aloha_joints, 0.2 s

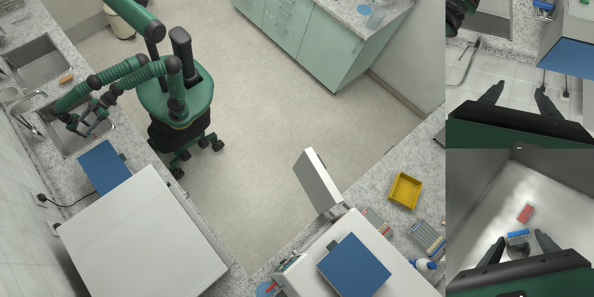R joints 0 78 -18 40 31 83 28, 597 -195 18, -25 25 -93, 70 72 0, 75. L joints -10 -13 12 123 -67 20 78, 545 89 454, 90 0 -44, 0 100 0, 77. Torso joints 554. Base. Camera 413 1095 1766, -25 -32 -92, -79 62 0
[-0.166, -0.226, 0.211, 2.142, -1.163, 0.343, 1.355, 0.70, -0.005, 1.354, -0.323, 0.690, 0.540, 1.444, 0.494, 0.68, 0.554, 0.000, 0.000, 0.000]

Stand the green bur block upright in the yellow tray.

[-0.166, -0.226, 0.211, 2.142, -1.163, 0.343, 1.354, 0.70, -0.003, 1.358, -0.323, 0.681, 0.539, 1.450, 0.496, 0.35, 0.554, 0.000, 0.000, 0.000]
